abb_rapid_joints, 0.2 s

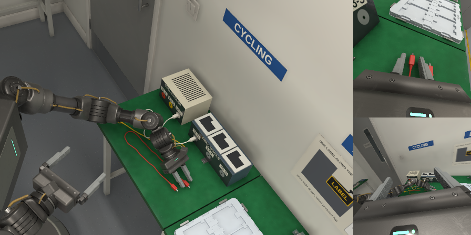R joints 110 48 -44 142 -56 -9 -31, 394 -83 553, 52 85 -7, 85 -52 -4, 110. L joints 46 25 -28 66 -52 -18 -140, 737 196 17, 60 -56 -57, -68 -73 0, 34. Torso joints 679. Base. Camera 529 -609 1486, 8 61 -79, 99 5 14
T_ROB_R: MoveAbsJ [110.3,48.4,-44.5,141.6,-56.2,-9.0,-31.0], vmax, fine, tool0;
T_ROB_R: g_MoveTo 110.0;
T_ROB_L: MoveAbsJ [46.1,24.9,-28.2,66.3,-52.4,-18.0,-140.2], vmax, fine, tool0;
T_ROB_L: g_MoveTo 33.7;
Set_torso [678.9];
Set_base [0.0,0.0,0.0];

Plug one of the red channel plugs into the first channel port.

T_ROB_L: MoveAbsJ [46.1,24.9,-28.2,66.2,-52.4,-18.0,-140.2], vmax, fine, tool0;
T_ROB_L: g_MoveTo 0.0;
Set_base [-0.1,0.0,0.0];
